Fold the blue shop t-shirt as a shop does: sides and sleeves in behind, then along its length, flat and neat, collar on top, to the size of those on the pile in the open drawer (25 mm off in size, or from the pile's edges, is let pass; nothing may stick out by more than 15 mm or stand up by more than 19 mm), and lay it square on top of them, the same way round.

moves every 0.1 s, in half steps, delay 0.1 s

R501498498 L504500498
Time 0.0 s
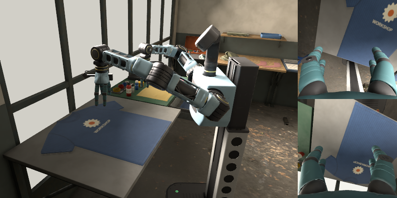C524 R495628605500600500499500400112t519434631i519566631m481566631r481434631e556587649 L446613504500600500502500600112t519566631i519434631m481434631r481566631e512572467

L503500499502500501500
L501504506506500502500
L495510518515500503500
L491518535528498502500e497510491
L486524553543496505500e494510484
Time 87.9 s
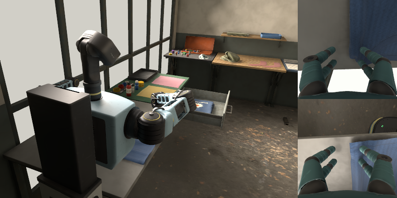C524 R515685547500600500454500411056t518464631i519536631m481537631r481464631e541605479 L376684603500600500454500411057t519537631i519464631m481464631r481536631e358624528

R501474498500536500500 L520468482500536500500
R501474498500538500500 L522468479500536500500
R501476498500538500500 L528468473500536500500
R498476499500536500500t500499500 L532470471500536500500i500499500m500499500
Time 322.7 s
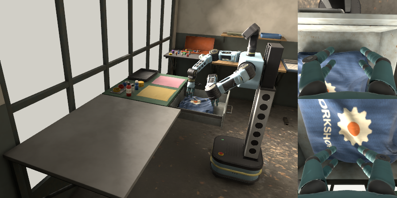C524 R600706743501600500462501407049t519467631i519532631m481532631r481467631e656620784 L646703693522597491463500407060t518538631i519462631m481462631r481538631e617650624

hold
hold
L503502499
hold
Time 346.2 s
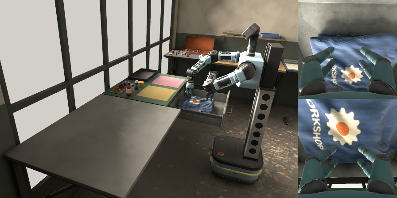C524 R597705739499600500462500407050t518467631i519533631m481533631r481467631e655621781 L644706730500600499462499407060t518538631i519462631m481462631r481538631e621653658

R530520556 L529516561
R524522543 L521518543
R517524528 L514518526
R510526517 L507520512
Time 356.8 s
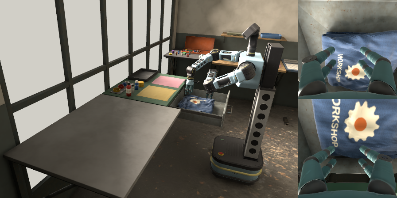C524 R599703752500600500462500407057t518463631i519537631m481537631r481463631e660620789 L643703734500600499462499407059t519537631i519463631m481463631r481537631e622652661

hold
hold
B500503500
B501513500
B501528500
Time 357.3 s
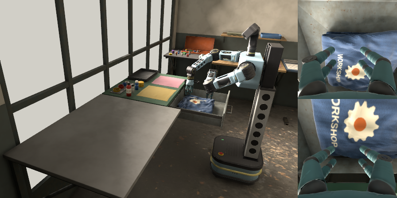C524 R599703752500600500462500407057t518463631i519537631m481537631r481463631e659620787 L643703734500600499462499407059t519537631i519463631m481463631r481537631e621652659

B502542500
B502553500
B502558500
B502557500
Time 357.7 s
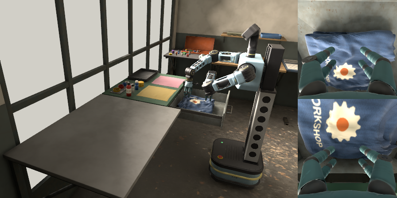C524 R591703733500600500462500407057t518463631i519537631m481537631r481463631e651620767 L636703716500600500462500407059t519537631i519463631m481463631r481537631e613652640

B502551500
B502541500
B501528500
B500512500
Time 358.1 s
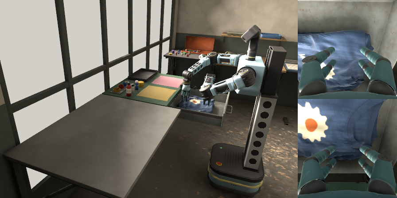C524 R583703714501600501462501407057t518463631i519537631m481537631r481463631e644620751 L628703696500600500462500407059t519537631i519463631m481463631r481537631e606652623

hold
hold
hold
hold
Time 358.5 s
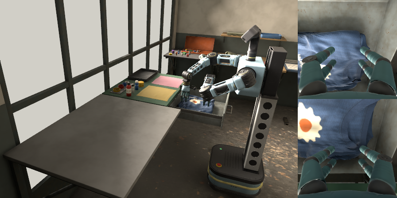C524 R584703714500600500462500407057t518463631i519537631m481537631r481463631e644620750 L628703696500600499462499407059t519537631i519463631m481463631r481537631e606652623

hold
hold
hold
R503504499 L501504498
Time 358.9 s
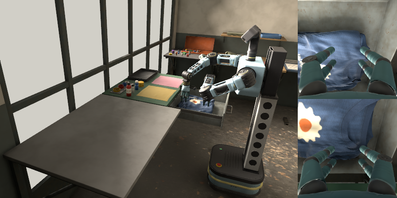C524 R583703713500600500462500407057t518463631i519537631m481537631r481463631e644620750 L628703695500600500462500407059t519537631i519463631m481463631r481537631e606652623

R503510499 L501510498
R502516501 L501518498
R502520501 L501522498
R502524501 L503524499
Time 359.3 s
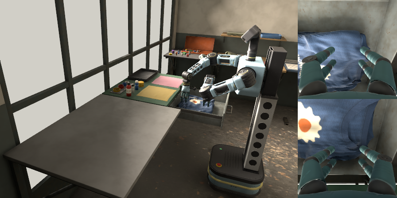C524 R583705714500600500462500407057t518463631i519537631m481537631r481463631e644621750 L628705695500600499462499407059t519537631i519463631m481463631r481537631e607653623

R502528501 L503526499
R502530501 L502530501
R502530501 L500532500
R502530501 L501532498
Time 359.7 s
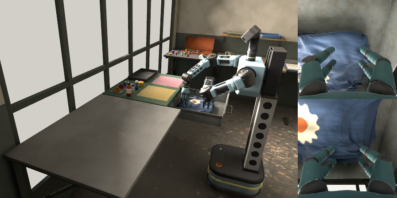C524 R583710714500600500462500407057t518463631i519537631m481537631r481463631e644623749 L628710696500600499462499407059t519537631i519463631m481463631r481537631e608654622

R502530501 L501530498
R502528501499500502500 L501528498
R503526502 L501526498
R503522502 L503524499
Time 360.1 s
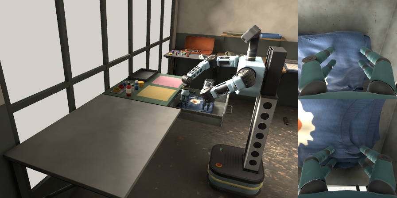C524 R584715714500600500462500407057t518463631i519537631m481537631r481463631e643626748 L628715696500600499462499407059t519537631i519463631m481463631r481537631e609656622

R502518501 L503520499
hold
L501506498
hold
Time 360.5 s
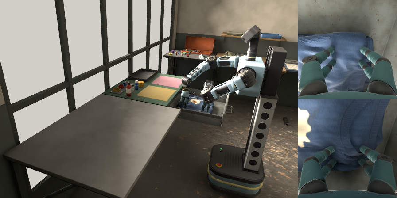C524 R584717715500600500462500407057t518463631i519537631m481537631r481463631e643627748 L628718696500600499462499407059t519537631i519463631m481463631r481537631e609657622

R501502498
hold
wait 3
R502502501 L500502500
L500504500
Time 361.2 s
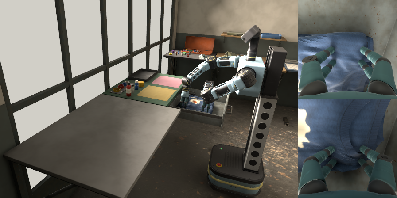C524 R584718715500600500462500407057t518463631i519537631m481537631r481463631e643628748 L628718696500600500462500407059t519537631i519463631m481463631r481537631e609657622

R502504501 L501506498
L501506498
R501502498t501499501r500500501 L501506498i500500501
R501502498
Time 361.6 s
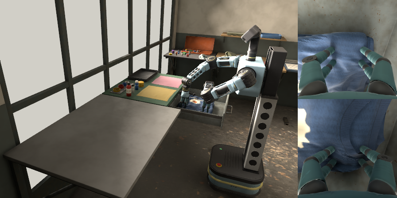C524 R584718715500600500462500407057t519463631i519537631m481537631r481463631e643628748 L628719696500600500462500407059t519538631i519463631m481463631r481537631e610657622

R501504498
Rt500499500 Lt499499500
L500504500m500499499
L500504500500500500500
hold
Rt500503500i500495500m500495500r500505500 L501504498t500497499i500505499m500505500r500495500
R502504501t500510498i500484498m500484498r500516497 Lt500490499i500515498m500515499r500485498
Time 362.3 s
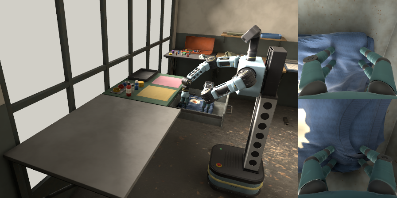C524 R584718715500600500462500407057t519463631i519536631m481536631r481464632e643628747 L628719696500600500462500407057t518536631i519464631m481464630r481537631e610657622

Rt500517497i500475495m500475495r500526494 L501506498t500484497i500524495m500524496r500476495
Rt500516497i500479495m500478495 Lt500486498r500479496
Ri500488497m500488497r500514497 L499504497i500513498m500513498r500488498
Rt500505500i500497500m500496500r500504500 Lt500496500i500505500m500505500r500496500
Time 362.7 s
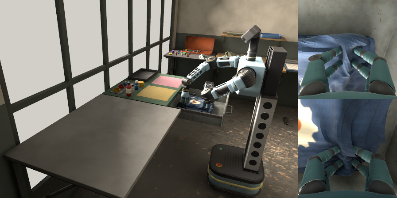C524 R584719715500600500462500407018t519479629i519514627m481515627r481485627e643628748 L628719696500600500462500407021t518521629i519484628m481484628r481516628e610657622

R499502497t500502501i500501502m500500502r500499502 Lt500498501i500500501m500500501r500500501
Ri500503502m500502502r500498502 L500504500i500499502m500499502r500501502
Rt500501501i500503502r500498502 Lt500500502i500498502m500498502r500502502
Rm500502502r500498502 Lt500500501
R501504498i500502501m500502501r500497501 L499506497
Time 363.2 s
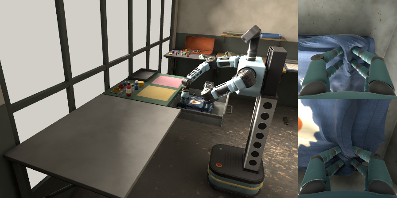C524 R584719715500600500463500407021t519479630i519517629m481517630r481484629e643628747 L628719696500600500462500407021t518520631i519483630m481483629r481517629e610657622

Rt500501500
Rt499500500i500502501m500502500r500497501 Li500497501m500497501r500503501
Rt500496501i500507501m500507501r500492502 Lt500505501i500492502m500492502r500508502
Rt500491501i500512501m500512501r500487502 L500504500t500510501i500487502m500487502r500513502
Rt500490501i500513501m500513501r500485502 Lt500512500i500486501m500485501r500514501
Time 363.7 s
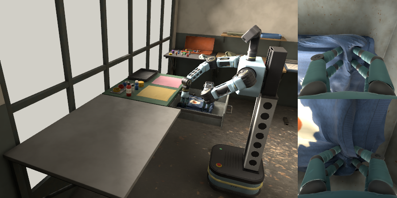C524 R584719714500600500463500407031t519476631i519523631m481523631r481480630e643628747 L628719696500600500462500407027t518524631i519480630m481481630r481520630e610657622

Rt500490500m500511500r500485501 Lt500510500i500485501m500485501r500514501
Rt500492500i500505500m500506500r500486501 Lt501508500i500487501m500486501r500512501
Rt500493500m500502500r500487501 Li500489501m500488501r500511501
Rr500488501 Li500490501m500490501
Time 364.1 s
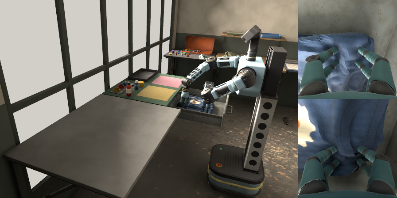C524 R583719714500600500463500407048t519468631i519532631m481532631r481471630e643628747 L628719696500600500462500407049t519534631i519469631m481469630r481531631e610657622

Rt500502500i500495499m500496499r500502500 Lt500497500i500503500m500503500r500497500
Rt500510499i500486497m500487498r500514498 Lt500488498i500518497m500518497r500482497
R503506502t500516497i500476494m500477494r500524494 Lt500479495i500531490m500531491r500468490
Rt500518496i500476492m500475493r500525492 Lt500477493i500535486m500535487r500465486
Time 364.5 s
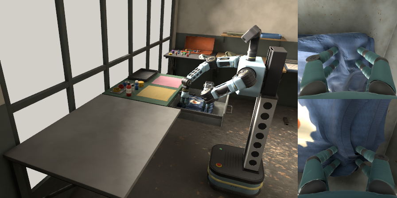C524 R584719715500600500462500407028t519475630i519520629m481521629r481480629e643628747 L628719696500600500462500407025t519523629i519481629m481481629r481519629e610657622

Ri500484495m500484495r500517495 Lt500484495i500523491m500523491r500476491
Rt500507500i500495500m500494500r500506500 L501502496t500495500i500507500m500508499r500492499
Rt500502501i500502503m500500501r500501502 Lt500499502i500501502m500504501r500496501
R501502498t500500502i500504503m500501502r500499502 L499504497t500500502i500499502m500502501r500499501
